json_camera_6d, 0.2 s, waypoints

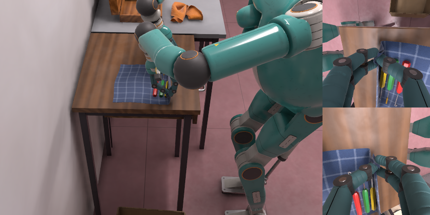R 31 -177 1494, 34 71 62, 94 -21 -28, 0, tips 0 -5 146, 12 6 147, -12 5 148. L 27 -58 1368, 31 71 63, -95 18 26, 0, tips 0 8 146, 12 -4 146, -12 -4 147. Base. Camera 1693, 2 -73 -68
{"right": {"position": [0.031, -0.177, 1.494], "rotation": [0.070, -0.673, 0.736, 0.937, -0.208, -0.279], "gripper": 0.000, "thumb": [0.000, -0.005, 0.146], "index": [0.012, 0.006, 0.147], "middle": [-0.012, 0.005, 0.148]}, "left": {"position": [0.027, -0.058, 1.368], "rotation": [-0.072, 0.677, -0.733, -0.949, 0.178, 0.259], "gripper": 0.000, "thumb": [0.000, 0.008, 0.146], "index": [0.012, -0.004, 0.146], "middle": [-0.012, -0.004, 0.147]}, "base": [0.000, 0.000, 0.000]}

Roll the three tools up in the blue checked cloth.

{"right": {"position": [0.009, -0.176, 1.499], "rotation": [0.070, -0.674, 0.736, 0.848, -0.348, -0.400], "gripper": 0.000, "thumb": [0.000, 0.011, 0.138], "index": [0.012, -0.006, 0.142], "middle": [-0.012, -0.007, 0.142]}, "left": {"position": [0.008, -0.056, 1.368], "rotation": [-0.073, 0.674, -0.735, -0.876, 0.309, 0.370], "gripper": 0.000, "thumb": [0.000, -0.006, 0.139], "index": [0.012, 0.005, 0.142], "middle": [-0.012, 0.008, 0.142]}, "base": [0.000, 0.000, 0.000]}
